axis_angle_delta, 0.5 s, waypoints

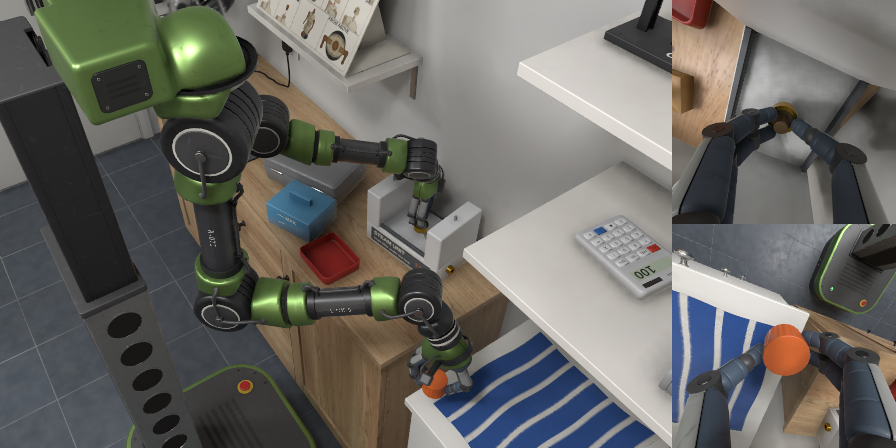R 340 -468 143, -4 7 -100, -44 89 8, 36, tips 0 -27 144, 12 26 146, -12 26 146. L 624 -75 103, -7 -3 -100, 89 45 -7, 15, tips 0 17 146, 12 -16 147, -12 -15 147. Base. Camera -162 -921 1232, 38 60 -71, 84 -55 -2

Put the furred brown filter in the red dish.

right position: 0.0 0.0 0.0; gripper: 2.1; thumb: 0.0 3.2 -1.3; index: 0.0 -2.8 -1.1; middle: 0.0 -2.7 -1.0
left gripper: 0.0; thumb: 0.0 -0.9 -0.2; index: 0.0 0.7 -0.1; middle: 0.0 0.8 -0.1
base: 0.0 0.0 0.0
